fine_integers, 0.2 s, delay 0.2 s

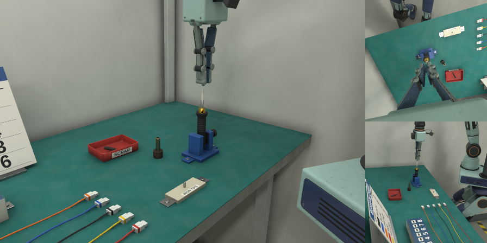R 406 215 210, 1 0 -100, -51 86 -1, 7. Camera -281 518 361, 88 -32 -34, -34 -94 1
40599,21531,20970,-8300,30246,-102,719

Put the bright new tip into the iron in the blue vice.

40521,21715,20324,-8295,30242,-106,0
